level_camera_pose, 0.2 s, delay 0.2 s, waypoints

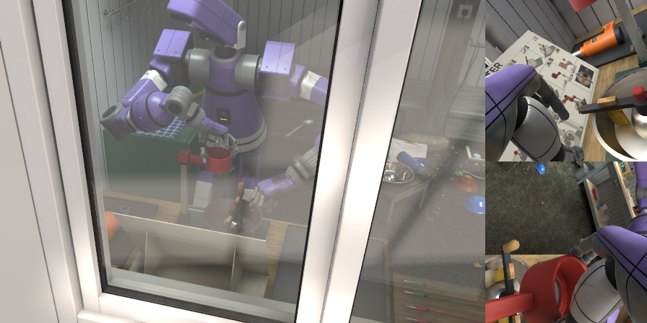R -40 792 1338, 18 93 -32, 85 1 52, 78, tips 16 1 124, 24 95 125, 6 94 125, -10 43 56. L 98 914 1240, -25 97 -7, 92 26 29, 23, tips 15 -20 124, 15 -73 125, 7 -44 74, -10 -40 66. Base. Camera 1087, 2 51 86, 100 -5 0
R490698585518593468585501552078t500500500i500500500m500500500r500500500 L525728560475597493592526529023t500500500i500500500m500500500r500500500 B500500500

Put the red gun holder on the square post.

R490698585519593467585501553085t500496500i500504500m500504500 L525728560475597493592526529024i500499500
